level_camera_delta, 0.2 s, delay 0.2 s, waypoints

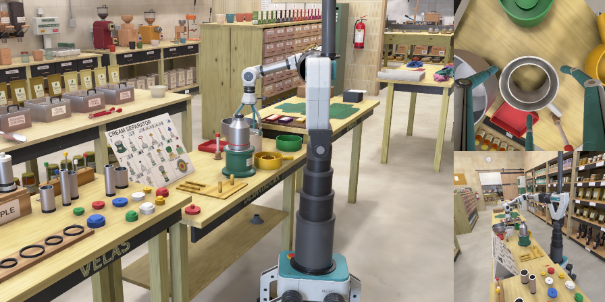R 117 661 2540, 0 100 0, -36 0 -93, 156, tips 0 -85 200, 73 42 200, -72 42 200. Base. Camera 773, 0 29 96, 100 0 0

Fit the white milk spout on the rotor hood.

R500524500500500500493t500503500i498498500m503498500 B500499500
